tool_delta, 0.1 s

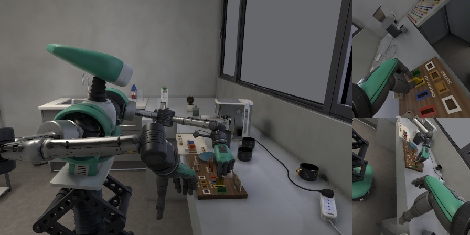R -9 354 511, 0 100 0, 45 0 89, 96, tips 15 -12 123, 21 106 124, 4 106 125, -13 107 122, -28 104 102. L 187 484 862, 1 100 -7, -13 7 99, 0, tips 15 -37 124, 16 -54 126, 7 -45 63, -10 -42 56, -22 -42 51. Base. Camera 1395, 0 25 97, 100 -1 0

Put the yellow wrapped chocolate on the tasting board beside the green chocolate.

R500500500t500500500i500500500r500500500 L501500501501493499500t501489496i502512495m500500500r500500500l501500500 B500500500
